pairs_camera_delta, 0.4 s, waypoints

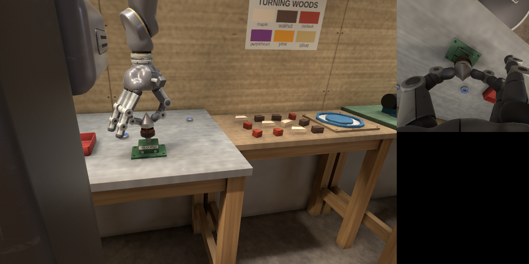R -161 -32 701, -2 93 38, -77 23 -60, 31, tips 0 -29 159, 30 99 175, 0 26 160, -30 99 175. Camera 1169, 2 -92 -38

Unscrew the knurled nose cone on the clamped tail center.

position x=+0 y=+0 z=+1 rotation rx=-0.4 ry=+16.8 rz=+7.0 grip=+12 thumb thumb_x=+0 thumb_y=-7 thumb_z=+0 index index_x=+0 index_y=+7 index_z=-4 middle middle_x=+0 middle_y=+7 middle_z=+0 ring ring_x=+0 ring_y=+7 ring_z=-4
